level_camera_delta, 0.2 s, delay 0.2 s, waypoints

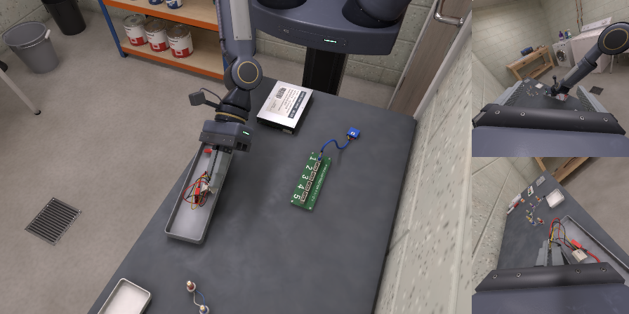R -80 563 348, -30 50 -81, -69 48 55, 5. L 223 240 627, -88 17 -43, -33 43 84, 110. Camera 1469, -5 81 58, 100 6 0

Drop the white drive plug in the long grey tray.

R485514477501500501495 L500500500500500500500
